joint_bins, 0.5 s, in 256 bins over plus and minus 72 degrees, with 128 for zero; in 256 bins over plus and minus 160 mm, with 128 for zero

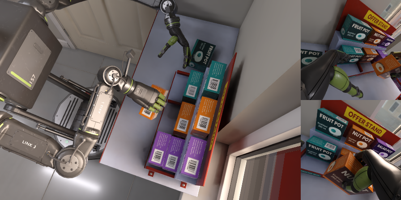R joints 71 10 -79 102 25 -96 95, 511 57 172, 20 14 -97, 97 -18 18, 52, tips 16 13 124, 21 80 125, 4 80 125, -13 80 122, -28 83 109. L joints 34 56 -35 80 121 -52 8, 526 252 144, -15 -89 -44, -99 11 12, 96, tips 15 10 124, 21 -104 125, 4 -104 126, -12 -105 122, -28 -102 103. Torso joints 432. Base. Camera 634 -223 1030, -15 30 -94, 95 31 -6

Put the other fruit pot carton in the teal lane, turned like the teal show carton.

132 117 109 106 122 130 106 100 127 128 128 128 128 128 128 128 128 128 128 128 128 128 128 164 122 108 103 74 119 114 255 128 128 128 128 128 128 128 128 128 128 128 128 128 127 128 128 128 128 128
